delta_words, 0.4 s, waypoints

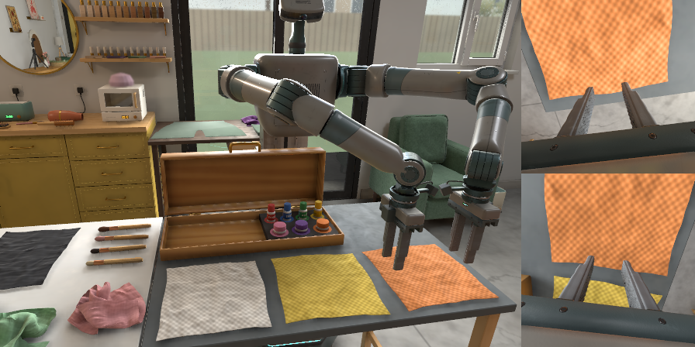R 362 545 789, 0 100 0, 16 0 -99, 49. L 567 547 824, 0 100 0, -16 0 99, 48. Base. Camera 600, 0 36 93, 100 -1 0

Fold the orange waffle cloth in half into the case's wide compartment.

R right 2 down 5 near 1 tipaway 0 L right 1 down 4 near 2 tipaway 0 B500500500
